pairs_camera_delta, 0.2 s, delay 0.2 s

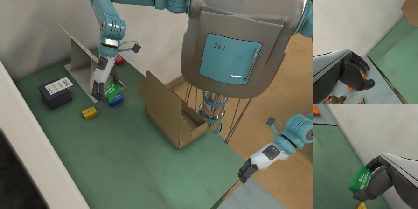R -172 -50 822, 4 59 81, -50 71 -49, 65, tips 15 7 124, 21 86 126, 4 87 125. L 296 229 741, -24 75 61, 81 -20 55, 28, tips 15 -26 124, 21 -68 125, 4 -69 125. Base. Camera 849, 2 -67 -74

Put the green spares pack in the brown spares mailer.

R: position x=+1 y=-2 z=+0 rotation rx=-0.1 ry=+0.0 rz=+0.1 grip=-15 thumb thumb_x=+1 thumb_y=+16 thumb_z=-1 index index_x=+0 index_y=-10 index_z=-1 middle middle_x=+0 middle_y=-6 middle_z=-1 | L: position x=+1 y=-1 z=+0 rotation rx=-0.1 ry=+0.0 rz=+0.0 grip=+1 thumb thumb_x=+0 thumb_y=+0 thumb_z=+0 index index_x=+0 index_y=+0 index_z=+0 middle middle_x=+0 middle_y=-1 middle_z=-1 | base forward=-69 left=+12 turn_left=+0.0
